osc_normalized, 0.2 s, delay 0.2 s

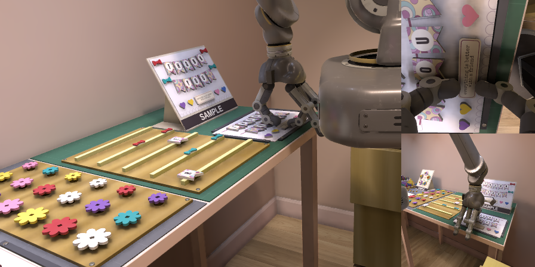R 262 -342 2, -3 0 -100, -94 33 3, 18, tips 0 -22 158, 30 109 169, 0 19 160, -30 108 169. Camera 151 700 321, 29 -91 -30, -96 -28 -9

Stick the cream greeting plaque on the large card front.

[0.000, 0.000, 0.000, 0.000, 0.000, 0.000, 0.79, 0.000, -0.012, 0.006, 0.000, 0.000, 0.000, 0.000, 0.021, 0.008, 0.000, 0.006, 0.000]
